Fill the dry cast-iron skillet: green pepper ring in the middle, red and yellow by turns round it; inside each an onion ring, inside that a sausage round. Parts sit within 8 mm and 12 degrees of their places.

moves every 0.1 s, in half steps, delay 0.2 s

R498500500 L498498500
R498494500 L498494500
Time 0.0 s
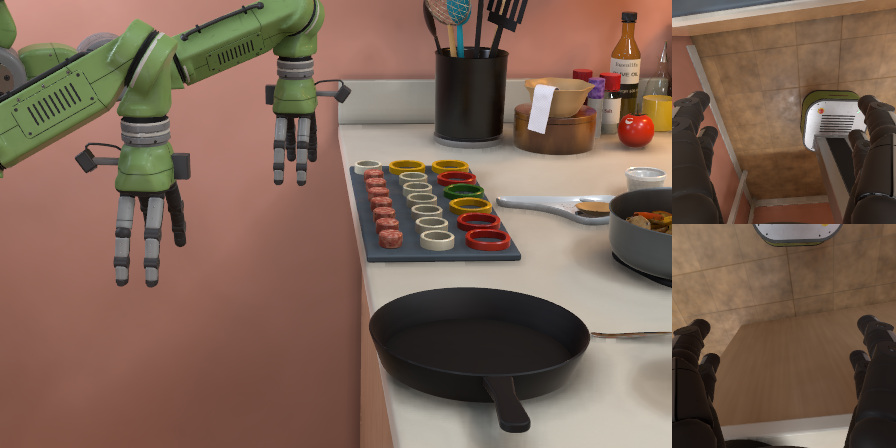C518 R442620575500600500510500599126t518426647i518574647m482574647r482426647e372584555 L484620686500600500490500401126t518574647i518426647m482426647r482574647e413575663

R498482500e502482500 L498480498e500482500
R497464497e500466500 L498464498e500466500
R497450497e502456500 L498448498e502454500
R497448497e504456501 L496446499e502452500
R498452500e504456501 L496450499e500454500
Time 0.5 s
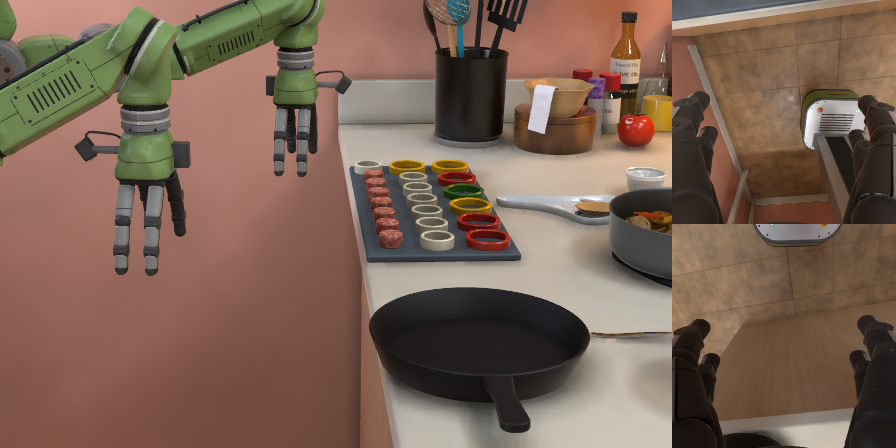C518 R442615575500600500510500599126t518426647i518574647m482574647r482426647e372580555 L484615686500600500490500401126t518574647i518426647m482426647r482574647e413571663

R498452500e502456500 L496454499e500454500
R498454500e502454500 L498454500e502454500
R498454500e500454500 L498454498e502454500
R498462498e498456500 L498460498e500460500
R498476498e498472500 L498474500e500474500
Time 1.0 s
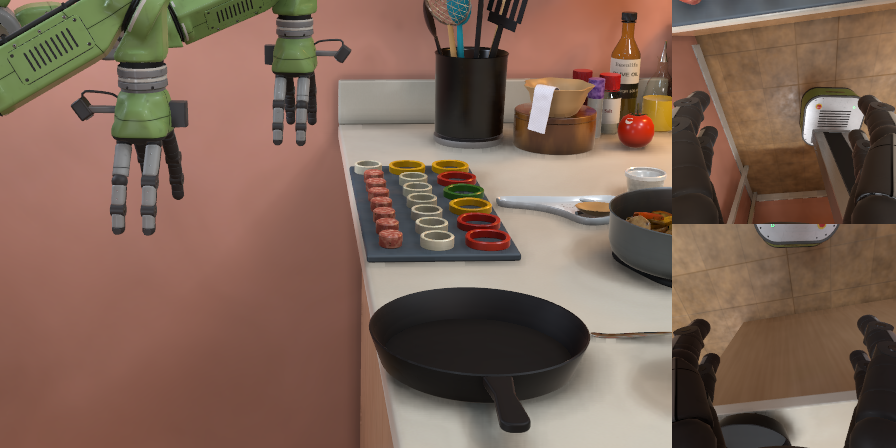C518 R442603575500600500510500599126t518426647i518574647m482574647r482426647e373568555 L484603687500600500490500401126t518574647i518426647m482426647r482574647e413559663

hold
hold
R498498500 L498498498
L498498498
hold
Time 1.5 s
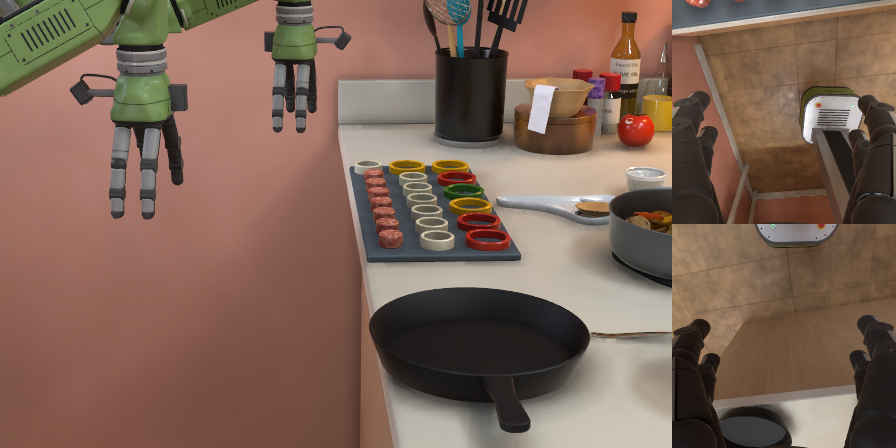C518 R442598575500600500510500599126t518426647i518574647m482574647r482426647e372562555 L484599687500600500490500401126t518574647i518426647m482426647r482574647e413553663

R500498502t500505500i500495500m500495500r500505500 L490498508
R506498508t500511500i500489500m500489500r500511500 L478496524
R513498515500506498500t500512500i500489500m500489500r500511500 L463498545
R517500522500520498500t500510499i500489499m500489499r500511499 L447498564
R524498530500528500500t500507500i500489500m500489500r500511500e534502514 L432498575e481500512
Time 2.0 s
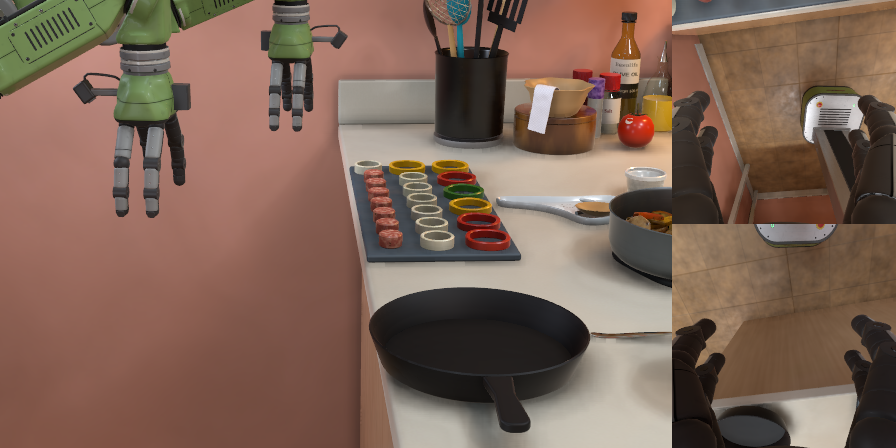C518 R443598576500600500511500599116t518434647i518566647m482566647r482434647e373562555 L482598690500600500490500401126t518574647i518426647m482426647r482574647e412553664

R529498533500532500500t500505500i500489500m500489500r500511500 L422498581
R536498539500532500500t500505500i500488500m500488500r500512500 L416500579
R538498541502532498500t500506500i500489500m500489500r500511500 L412498572
R540498542502532498500t500507500i500489500m500489500r500511500 L407504565
R542500542500532498500t500508500i500495500m500495500r500505500 L406516561
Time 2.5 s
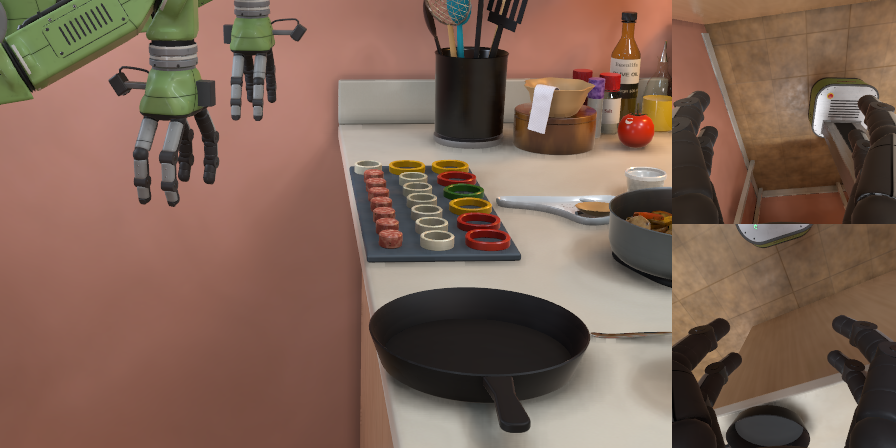C518 R450598584499600499533501594091t518444647i518551647m482551647r482449647e382561559 L466599708500600500490500401126t518574647i518426647m482426647r482574647e402555668

R541498544500532498500t500509500i500496500m500496500r500504500 L408534553
R539498544500532498500t500509500 L410552545
R538498541502532498500t500506500i500485498m500485498r500515498 L414568534
R535498537502532498500t500499500i500499500m500499500r500501500 L420576525
R530498531500532498500t500501500i500499500m500499500r500501500 L424582518
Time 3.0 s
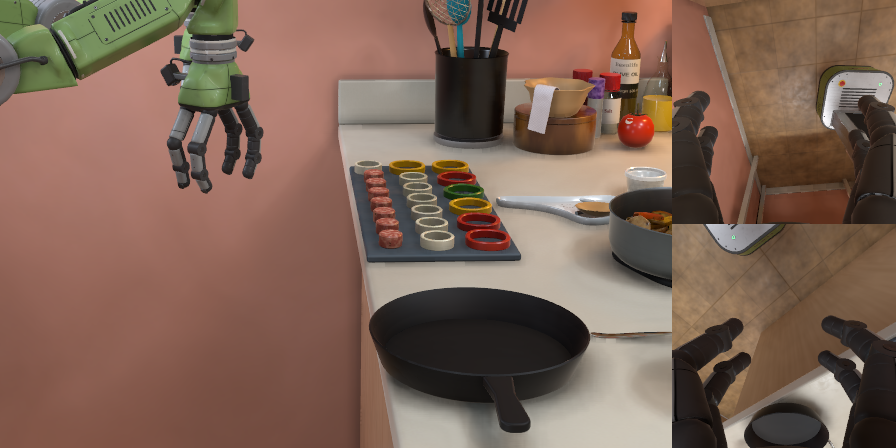C518 R462598597499600499561501579067t518458647i518541647m482541647r482459647e394557566 L440607724500600500490500401126t518574647i518426647m482426647r482574647e391560669

R523498524500532498500i500506501m500506501r500494501 L427586512
R516498518500532498500 L429592506
R511498513500530498500 L434592501
R506498508500524498500 L435592498
L434592491
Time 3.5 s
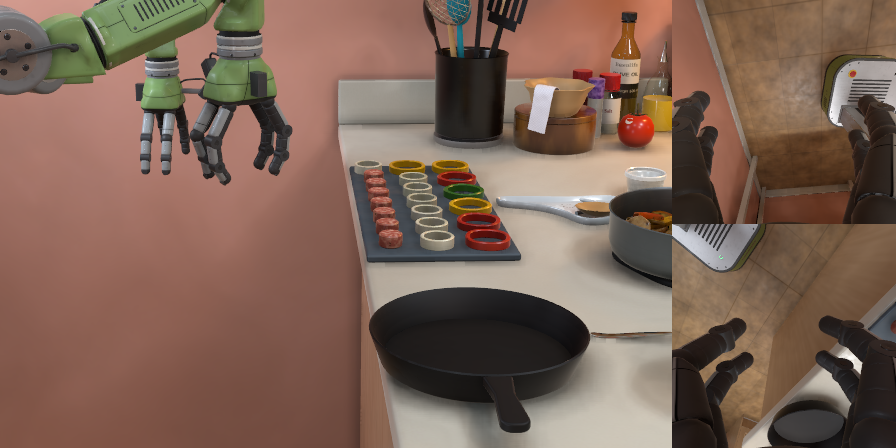C518 R469598604500600499581501558064t518459647i518539647m482539647r482461647e402554571 L422630728500600499490499401126t518574647i518426647m482426647r482574647e382572664

L433592481
L433586470
L434582458
L433580450
L435576444
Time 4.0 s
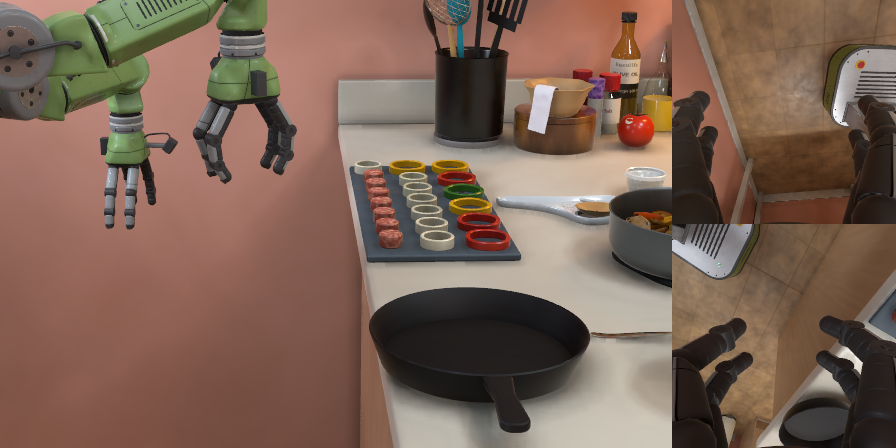C518 R470598605500600500585500552064t518459647i518540647m482540647r482460647e402553572 L405654724500600499490499401126t518574647i518426647m482426647r482574647e376581655

L436574438
L439570435
L443570428
L450566421
L458564413
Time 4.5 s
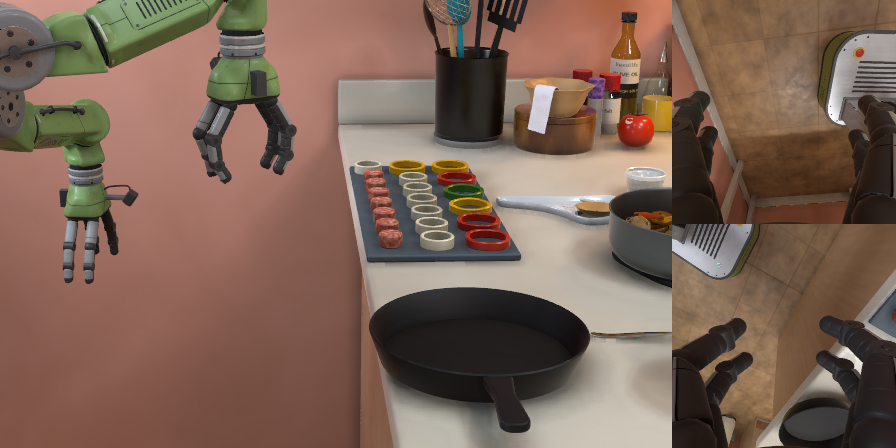C518 R470598605500600500585500552064t518459647i518540647m482540647r482460647e402553572 L389673709500600500490500401126t518574647i518426647m482426647r482574647e371585640

L467560409
L475558404
L480554405
L481546412
L484538427
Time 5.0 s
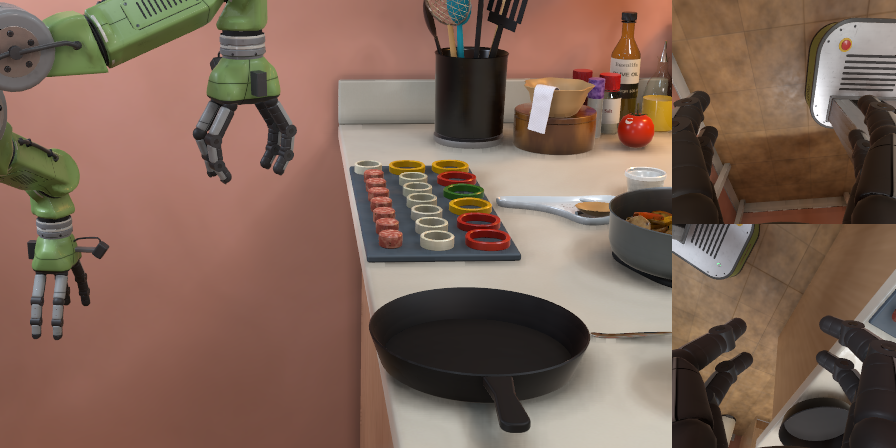C518 R470598605500600500585500552064t518459647i518540647m482540647r482460647e403553572 L380690686500600500490500401126t518574647i518426647m482426647r482574647e369584625

L490526446
L493516468
hold
L497502497
hold
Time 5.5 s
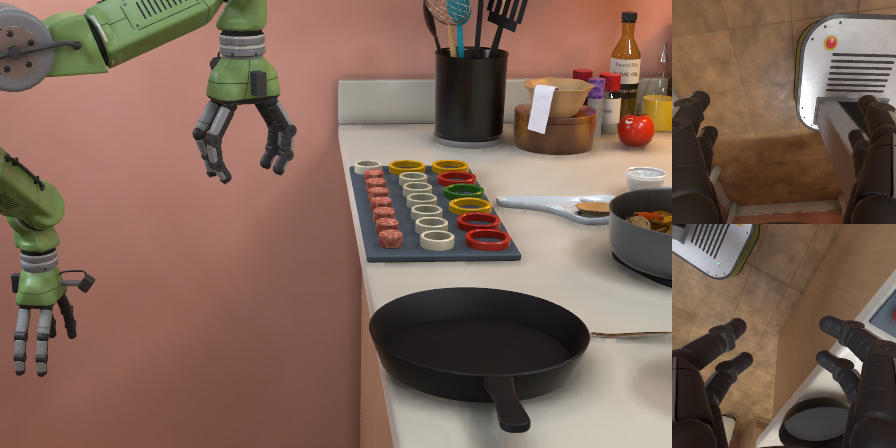C518 R470598605500600500585500552064t518459647i518540647m482540647r482460647e403553572 L378697672500600500490500401126t518574647i518426647m482426647r482574647e368583616

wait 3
R494498499 L498498500
Le501510488
hold
L498498502
R498498500
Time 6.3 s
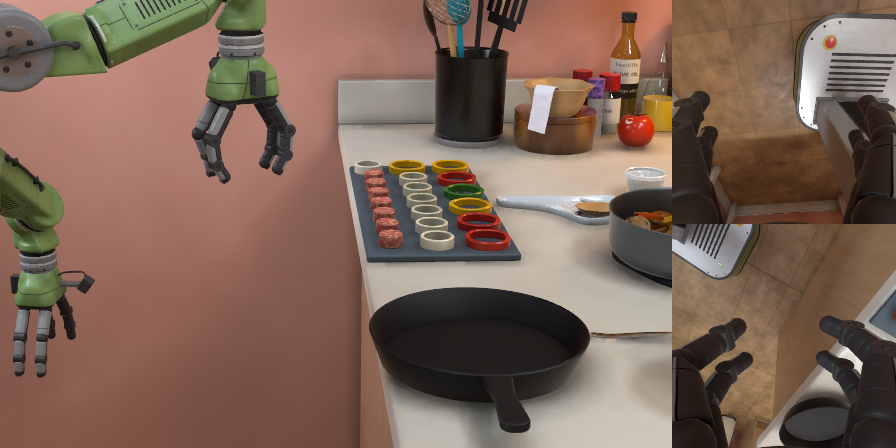C518 R470598605500600500585500552064t518459647i518540647m482540647r482460647e402553571 L378697671500600500490500401126t518574647i518426647m482426647r482574647e368583615

hold
B504504501
B510510503
B517518505
B524525507
B530533509
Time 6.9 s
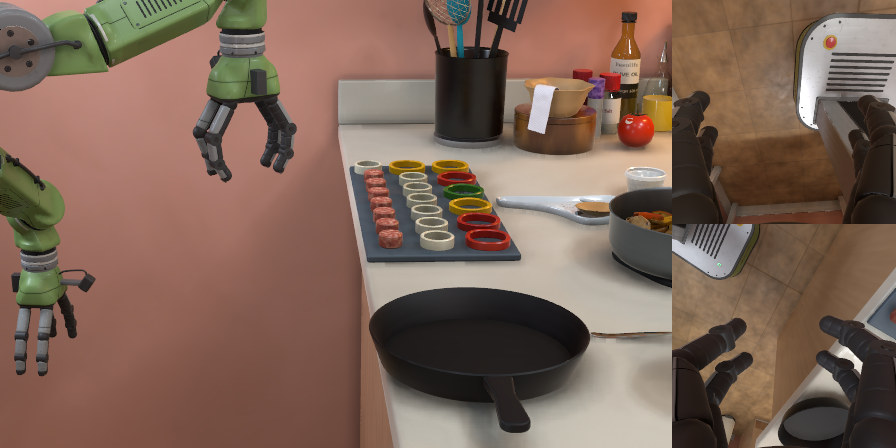C518 R470598605501600500585500552064t518459647i518540647m482540647r482460647e404553573 L378697672500600500490500401126t518574647i518426647m482426647r482574647e370583617

B536539510
B540544511
B544547513
B547550514
B549552514
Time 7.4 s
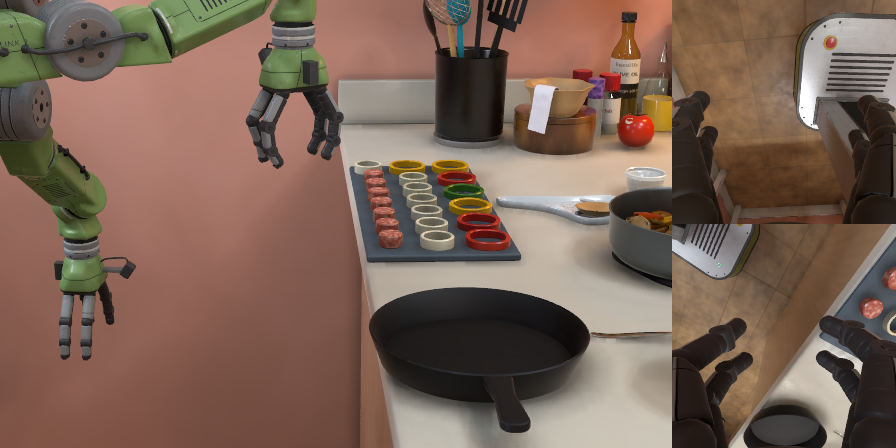C518 R489598626500600500583500555064t518459647i518540647m482540647r482460647e423553591 L394697690500600500493500400126t518574647i518426647m482426647r482574647e387583633

B549553514
B548552514
B546550514
B544547513
B541544512
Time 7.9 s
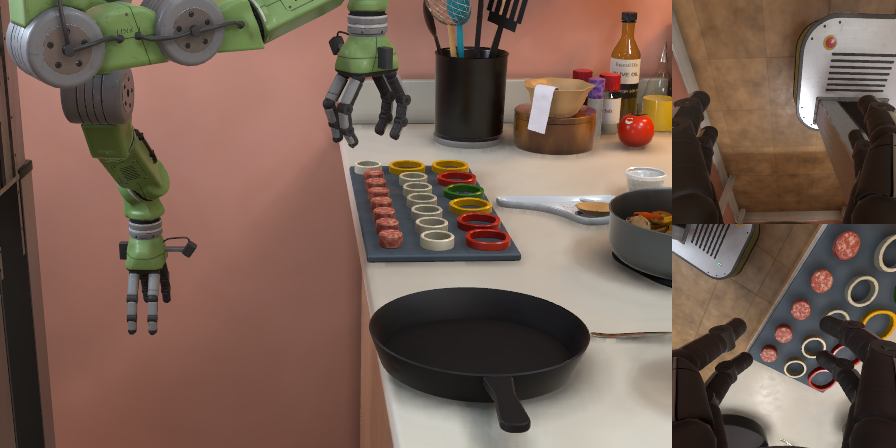C518 R512598654500600500581500559064t518459647i518540647m482540647r482460647e450553619 L415697714500600500498500400126t518574647i518426647m482426647r482574647e412583659

B537539510
B531533509
B524526507
B517519505
B510511503
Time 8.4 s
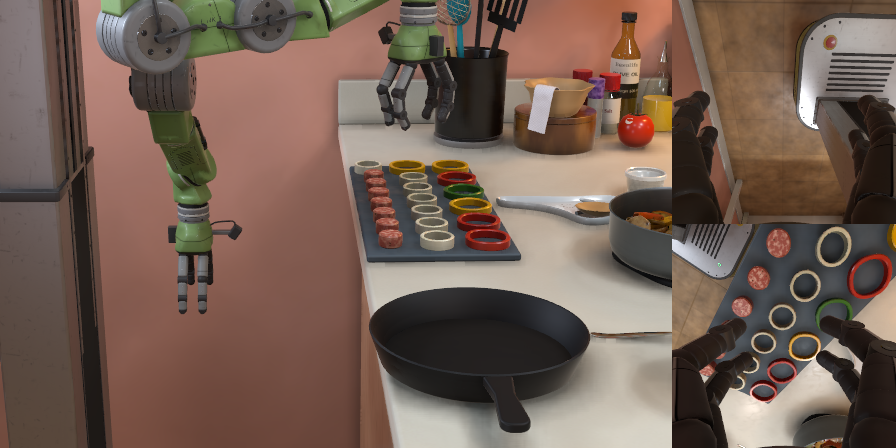C518 R535598685500600499578500562064t518459647i518540647m482540647r482460647e472553642 L435697739500600500502500400126t518574647i518426647m482426647r482574647e433583681

hold
hold
hold
hold
hold
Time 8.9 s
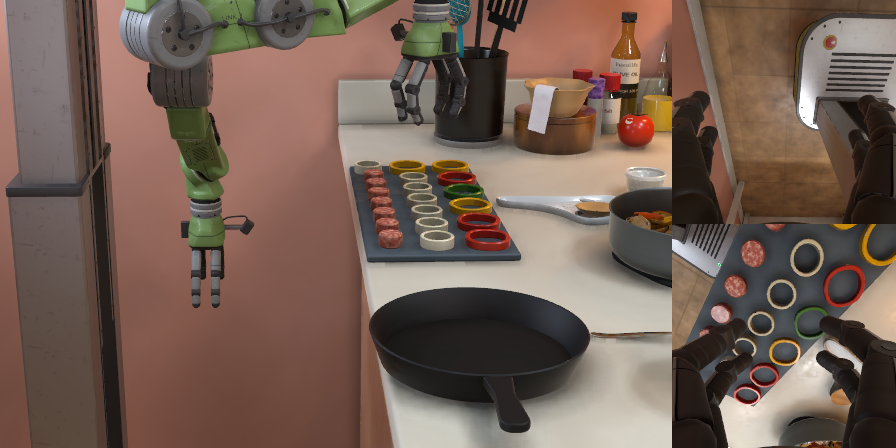C518 R539598691500600500577500563064t518459647i518540647m482540647r482460647e476553648 L439697745500600500503500400126t518574647i518426647m482426647r482574647e437583687

hold
hold
hold
hold
R511512498
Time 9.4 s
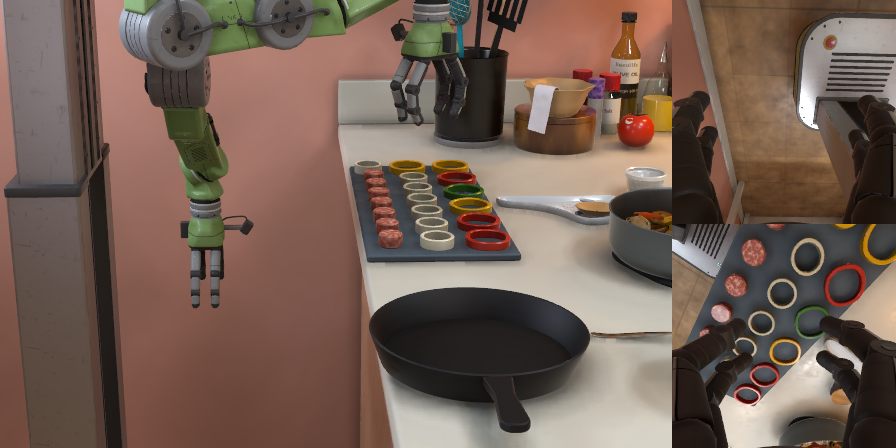C518 R539598691500600500577500563064t518459647i518540647m482540647r482460647e477553649 L439697745500600500503500400126t518574647i518426647m482426647r482574647e437583687

R527530500
R534558502
R536580504
R542582503
R549568503
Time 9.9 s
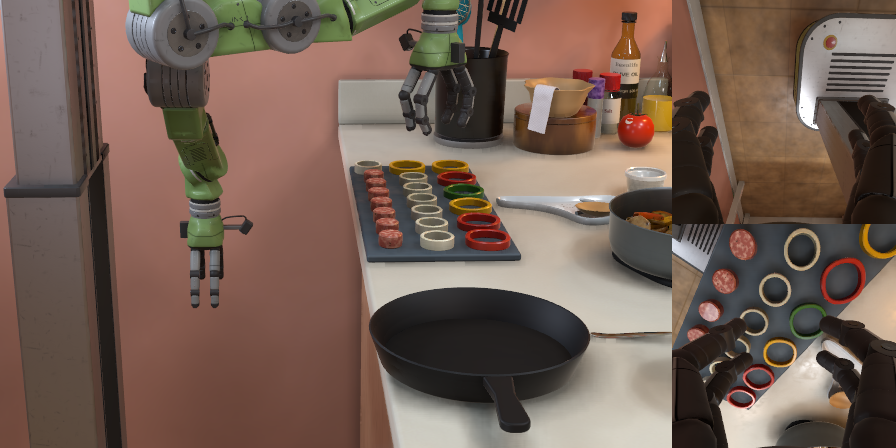C518 R543602691500600500577500563064t518459647i518540647m482540647r482460647e480555650 L439697744500600500503500400126t518574647i518426647m482426647r482574647e437583687

R540552503
R528540502
R512526501
R502514498
R498506498
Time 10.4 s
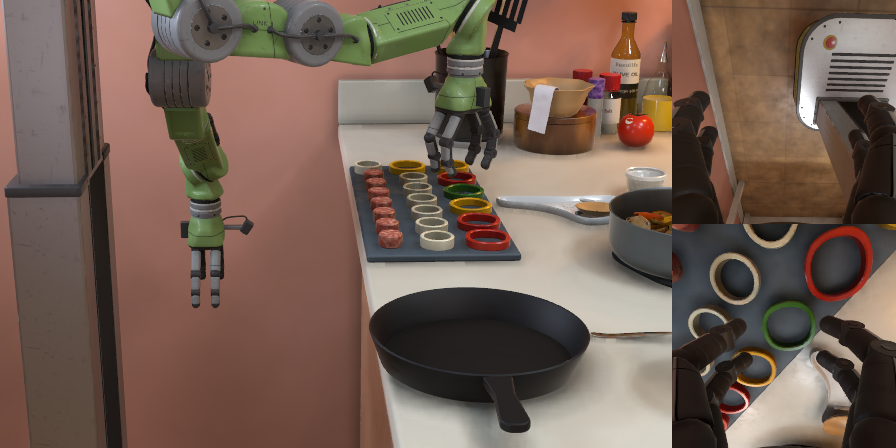C518 R554621692500600499577501563064t518459647i518540647m482540647r482460647e488560653 L439697745500600500503500400126t518574647i518426647m482426647r482574647e437583687

hold
R498500500
hold
hold
hold
R500508500
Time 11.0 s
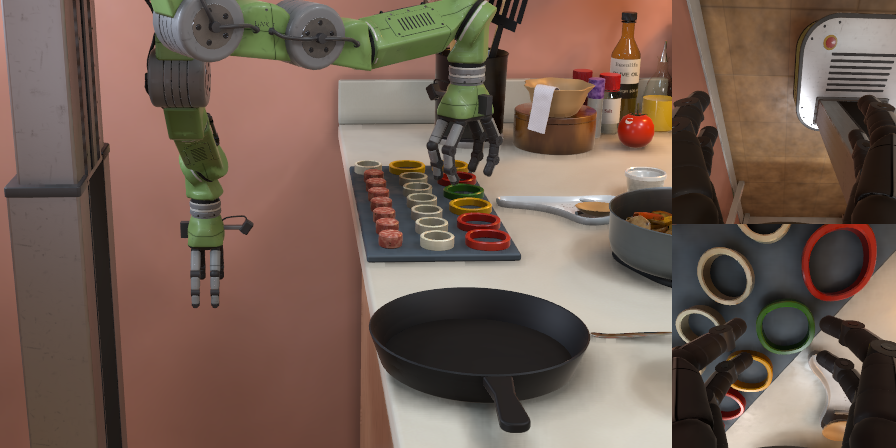C518 R555624692500600500577500563064t518459647i518540647m482540647r482460647e488561653 L439697745500600500503500400126t518574647i518426647m482426647r482574647e437583687

R500520502502500500500
R500526502
R498524500
R498518498
R498512500
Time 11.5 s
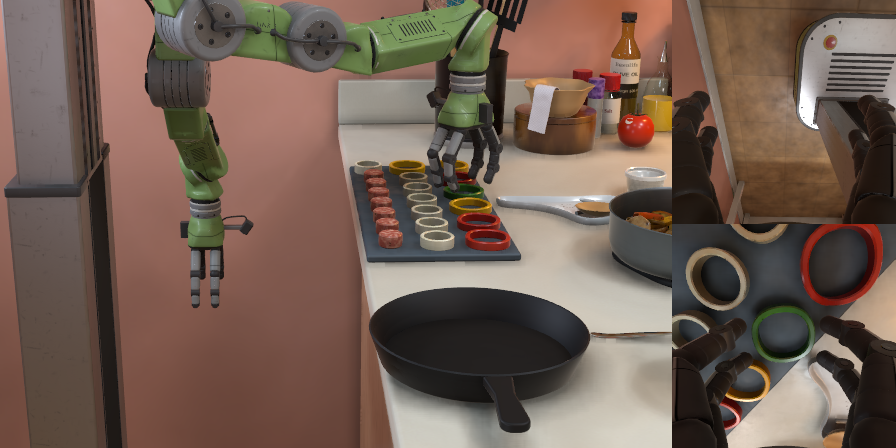C518 R555627693500600500577500563064t518459647i518540647m482540647r482460647e489562653 L439697745500600500503500400126t518574647i518426647m482426647r482574647e437583687

R498506500
hold
R498500500
R498500500t500503500i500497500m500497500r500503500
Rt500505500i500495500m500495500r500505500
Rt500505500
Rt500505500i500495500m500495500r500505500
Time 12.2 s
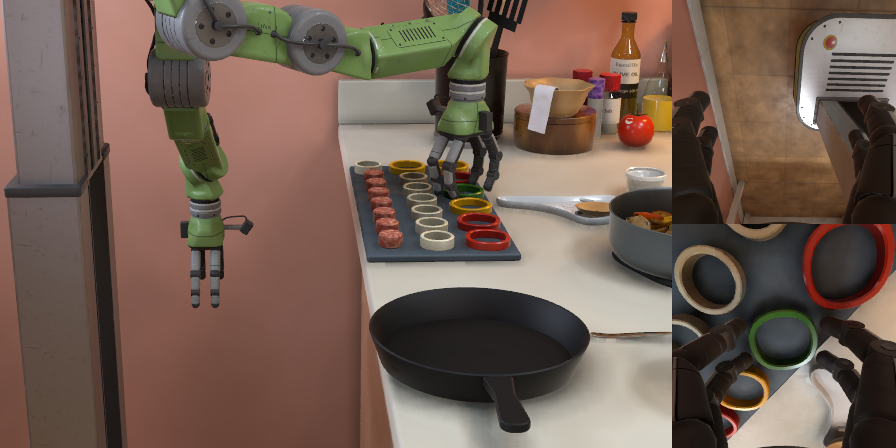C518 R555631693500600500577500563064t518460647i518540647m482540647r482460647e489563653 L439697745500600500503500400126t518574647i518426647m482426647r482574647e437583687

Rt500505500i500495500m500495500r500501500
Rt500505500i500499500m500499500
Rt500503499i500495499m500495499r500506499
Rt500506499i500490498m500490498r500511498
hold
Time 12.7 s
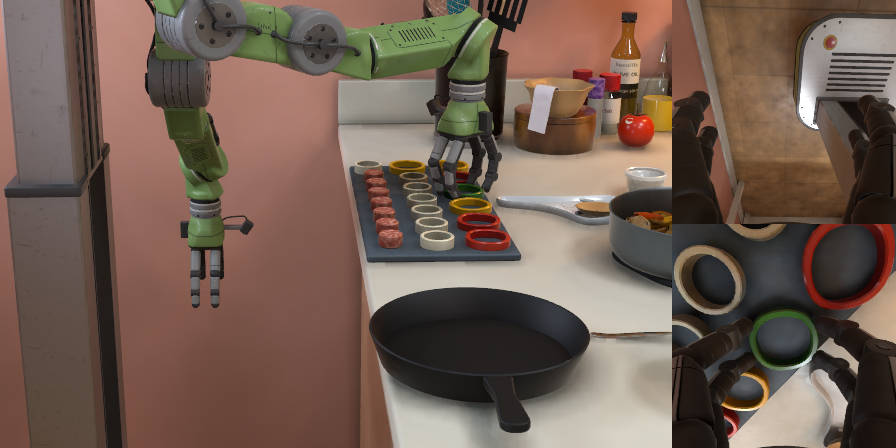C518 R555631693500600500577500563054t518466647i518535647m482535647r482463647e489563653 L439697745500600500503500400126t518574647i518426647m482426647r482574647e437583687

Rt500505499r500509498
hold
Ri500492499r500508499
hold
R498494500
R498478500
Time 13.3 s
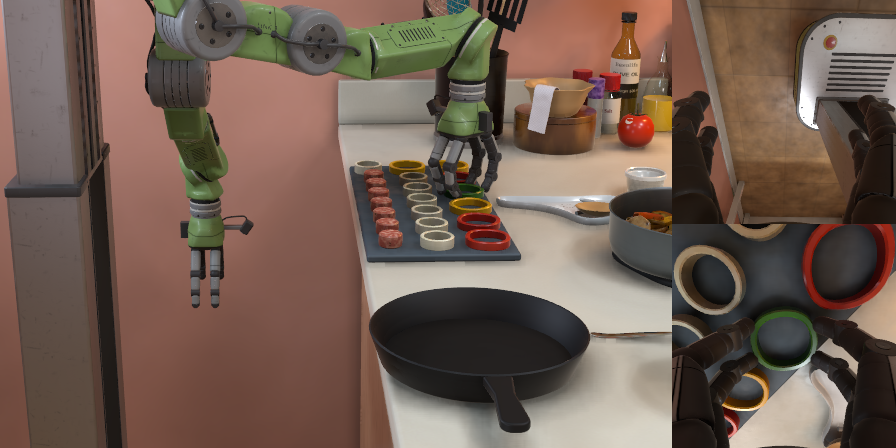C518 R555631693500600500577500563050t519467647i518533647m482534647r482466646e489563653 L439697745500600500503500400126t518574647i518426647m482426647r482574647e437583687

R497458493
R495444468
R492444437
R490460408
R488480389e473518447
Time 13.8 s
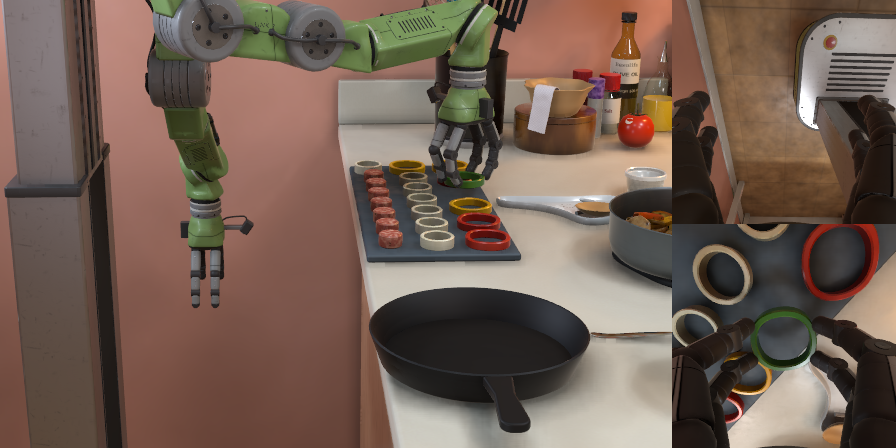C518 R555624690500600501577499563050t519467646i518533647m482533646r482466646e488561651 L439697745500600500503500400126t518574647i518426647m482426647r482574647e437583687

R488494380e472524444
R486498380e471522448
R488500380
R488502382498500502500
R488500382
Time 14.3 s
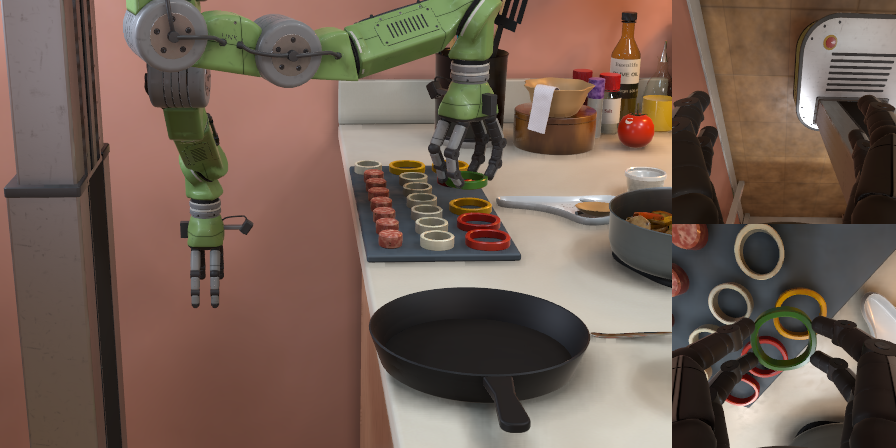C518 R552618663500600501577499563050t519467646i518533647m482533646r482466646e480565638 L439697744500600500503500400126t518574647i518426647m482426647r482574647e437583687

R486500382
R486500382
R487500384
R487498384
R487498384
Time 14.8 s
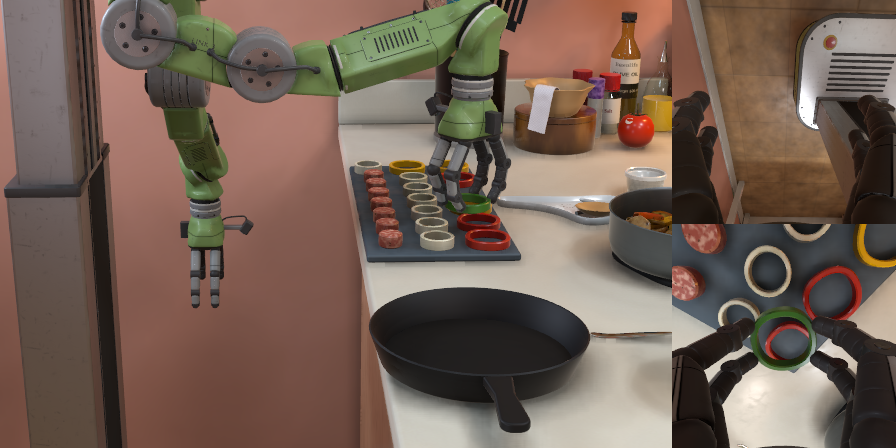C518 R549618633500600501577499563050t519467646i518533647m482533646r482466646e473568627 L439697744500600500503500400126t518574647i518426647m482426647r482574647e437583687

R487498384e499512467 Le500498500
R487498384
R487500384
R487498384
R485498384
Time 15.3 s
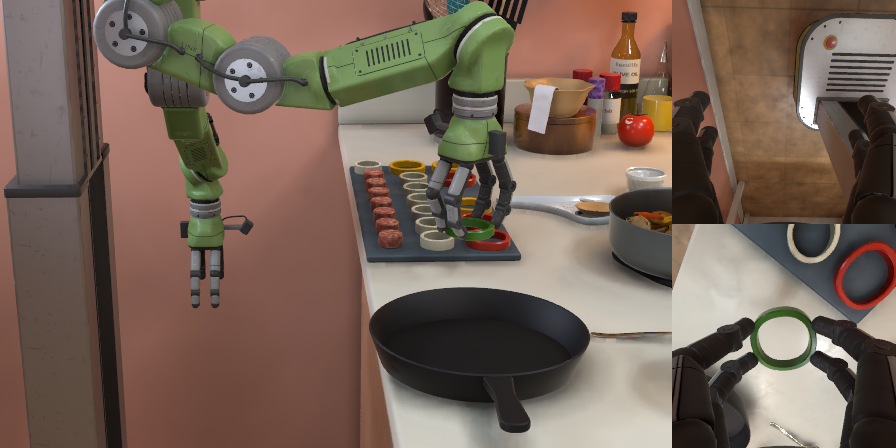C518 R546618603500600501577499563050t519467646i518533647m482533646r482466646e472570618 L439697745500600500503500400126t518574647i518426647m482426647r482574647e437583687

R485498384
R487498384
R489498387
R487498386
R487498386
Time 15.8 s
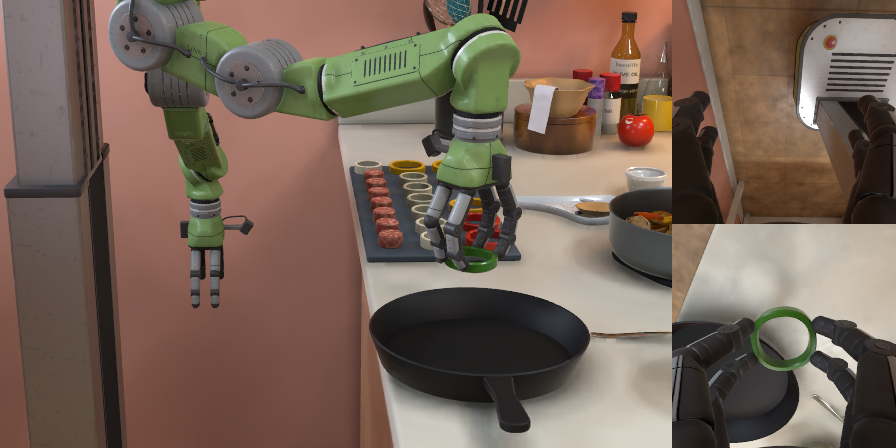C518 R543618575499600501577500563050t519467646i518533647m482533646r482466646e476569606 L439697744500600500503500400126t518574647i518426647m482426647r482574647e437583687

R488500391
R490502399
R491508422
R493512449
R497512479
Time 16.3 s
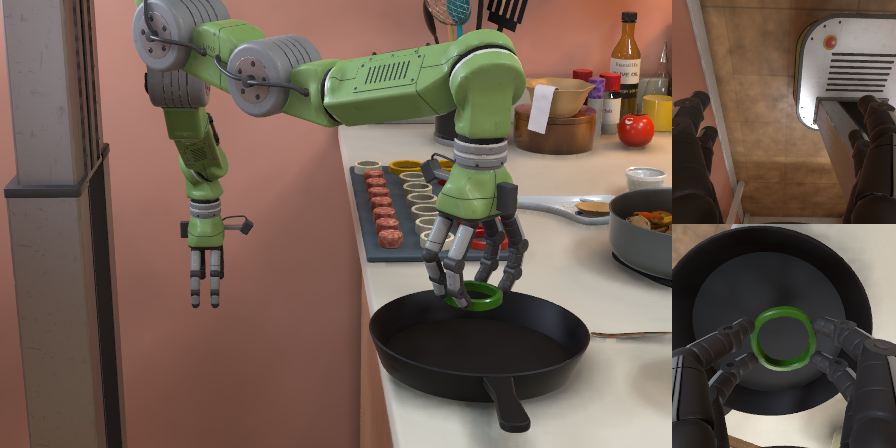C518 R540619543499600502577500563050t519467646i518533647m482533646r482466646e481565591 L439697744500600500503500400126t518574647i518426647m482426647r482574647e437583687

R499508496
R499504504
R499502504
R499500504498500500500
hold
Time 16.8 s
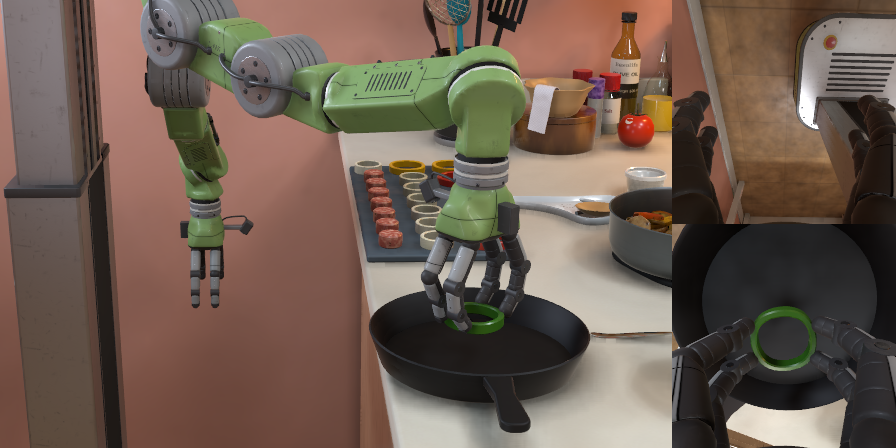C518 R540622536500600501577500563050t519467646i518533647m482533646r482466646e483564587 L439697744500600500503500400126t518574647i518426647m482426647r482574647e437583687

R498498502
hold
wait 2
R499496504
R499496506
hold
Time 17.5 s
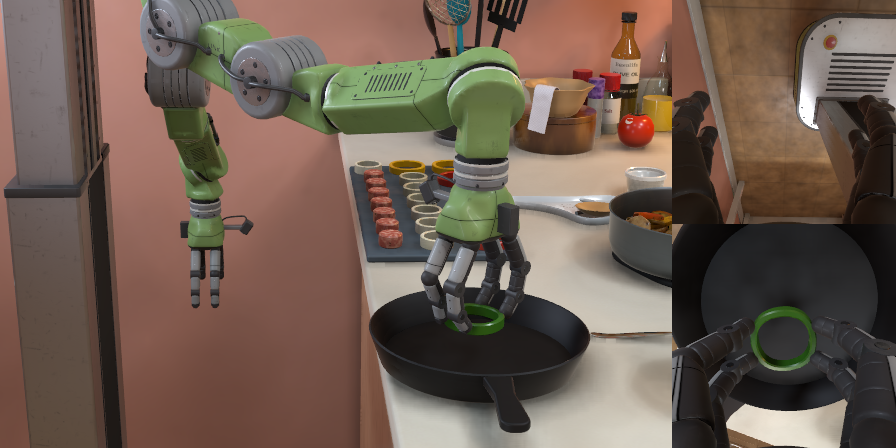C518 R540622536500600500577500563050t519467646i518533647m482533646r482466646e482564588 L439697744500600500503500400126t518574647i518426647m482426647r482574647e437583687

hold
hold
R501514504
R503530507
R503538507
R501532504
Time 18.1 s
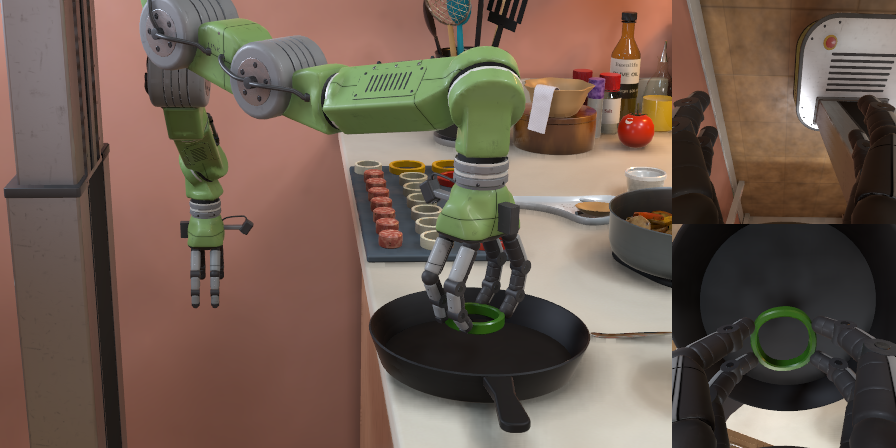C518 R540623537500600500577500563050t519467646i518533647m482533646r482466646e483565588 L439697744500600500503500400126t518574647i518426647m482426647r482574647e437583687

R499526504
R497518503
R498510502
R498504502t500504499i500495499m500495499r500505499
Rt500501500i500498500m500498500r500502500
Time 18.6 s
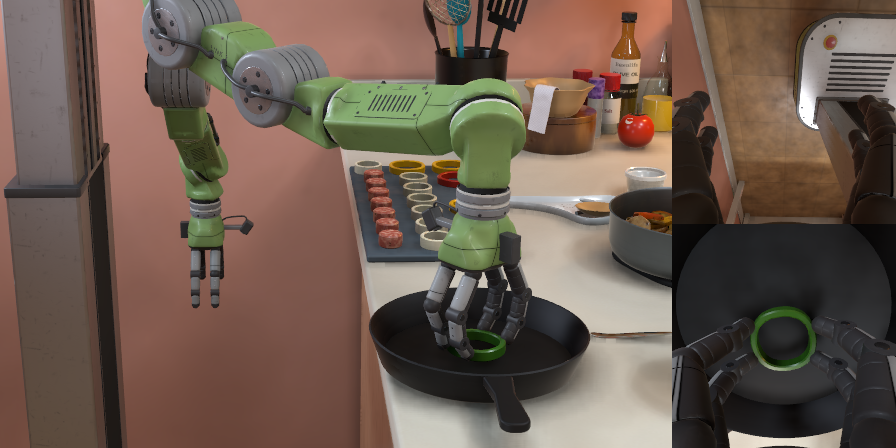C518 R541632538499600500577500563050t519467646i518533647m482533646r482466646e483567588 L439697744500600500503500400126t518574647i518426647m482426647r482574647e437583687

Rt500499500i500501500m500501500r500499500
Rt500498500i500501500m500501500r500499500
Rt500498500i500502500m500502500r500498500
Rt500498500i500502500m500502500r500498500
Rt500495500i500507500m500506500r500494500
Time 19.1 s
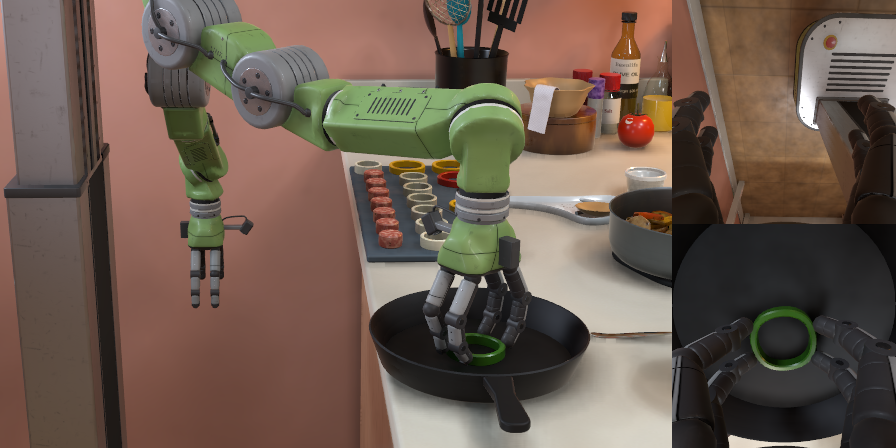C518 R541632538500600500577500563053t519465647i518534647m482535647r482464647e483568588 L439697744500600500503500400126t518574647i518426647m482426647r482574647e437583687

Ri500506500m500505500r500495500
Rr500497500
hold
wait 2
R498478502
R499456506e500494502
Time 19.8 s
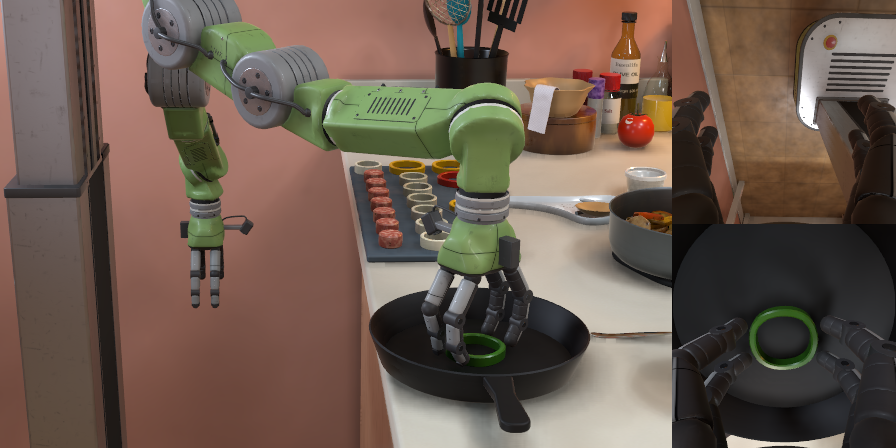C518 R541632538500600500577500563064t519460647i518540647m482540647r482460647e483568588 L439697744500600500503500400126t518574647i518426647m482426647r482574647e437583687

R501436525500502498500e497494512
R503434548500504500500
R509448580500508500500
R511474605502510500500
R513490616502510500500
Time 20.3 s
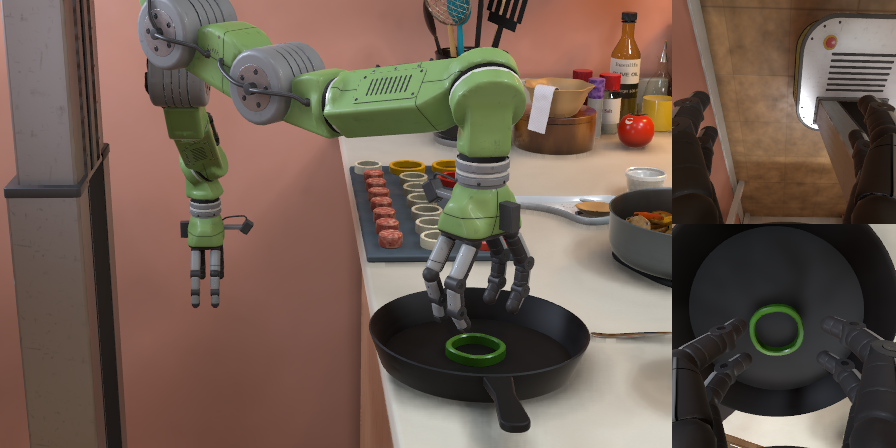C518 R541621542500600500578500562064t519460647i518541647m482540647r482460647e482566591 L439697744500600500503500400126t518574647i518426647m482426647r482574647e437583688

R514496618502510500500
R512500618502510500500
R512500618502510500500
R512500618502510500500
R512498618502510500500
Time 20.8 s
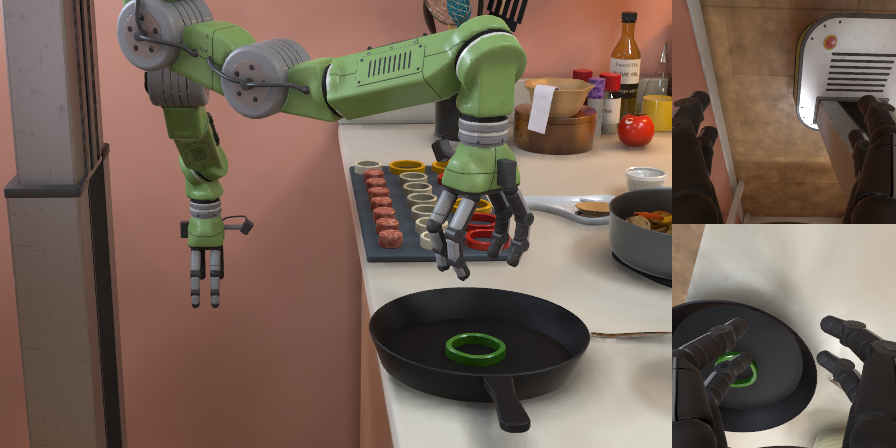C518 R545618570501600500583500555064t519460647i518541647m482540647r482460647e477568605 L439697744500600500503500400126t518574647i518426647m482426647r482574647e437583687

R514500618502510500500
R514500618502510500500e497500538
R513500616502510500500e500502537
R511498613502510500500e502500535
R513498616502510500500
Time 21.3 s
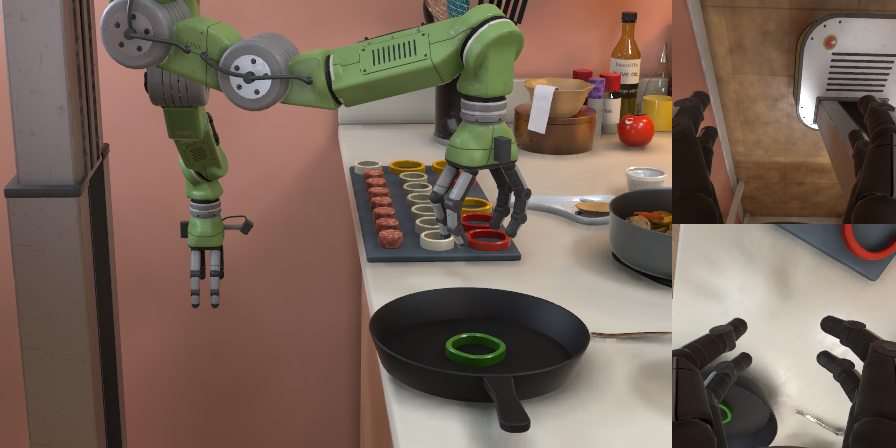C518 R549618600500600500588500547064t519460647i518541647m482540647r482460647e475568617 L439697744500600500503500400126t518574647i518426647m482426647r482574647e437583687

R513498616500510500500
R513498616500510498500
R511500613502510498500
R513502607502510498500
R511510597502510500500
